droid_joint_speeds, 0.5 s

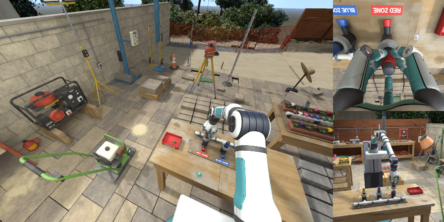R joints -12 57 75 0 47 -23, 691 140 163, 0 0 -100, 81 58 0, 23, tips 0 -19 145, 19 -6 146, 11 16 146, -12 17 146, -18 -6 146. Torso joints 893. Base. Camera 20 220 982, 67 28 -69, 39 -92 0

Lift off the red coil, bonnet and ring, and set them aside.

[-0.23, 0.04, 0.24, 0.00, -0.29, 0.23, 0.95, 0.000, 0.000, 0.000, 0.000, 0.000, 0.000, 0.000, 0.000, 0.000, 0.000, 0.000, 0.000, 0.000, 0.000, 0.000, 0.000, 0.000, 0.000, 0.000]
